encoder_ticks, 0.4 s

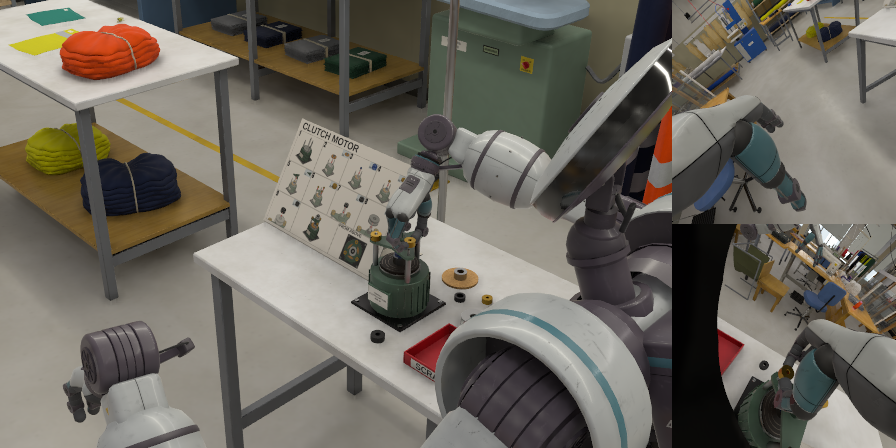R joints 75 48 -38 79 96 -93 -70, 744 -359 953, -1 -1 -100, 0 100 -1, 7, tips 23 37 133, 27 75 135, 9 55 79. L joints 39 39 11 120 41 -99 11, 635 436 1001, 0 0 -100, -100 0 0, 119, tips 21 13 152, 30 -130 154, 6 -130 154. Torso joints 470. Base. Camera -319 856 1924, 63 -60 -49, -69 -73 0
2904,2598,1620,2943,3142,990,1257,7,23,37,133,27,75,135,9,55,79,2496,2492,2176,3418,2512,925,2173,119,21,13,152,30,-130,154,6,-130,154,470,0,0,2048

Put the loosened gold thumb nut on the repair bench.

2945,2626,1630,2935,3163,964,1287,0,25,48,129,29,62,129,9,55,79,2497,2492,2175,3419,2512,924,2174,119,21,13,152,30,-130,154,6,-130,154,470,0,0,2048
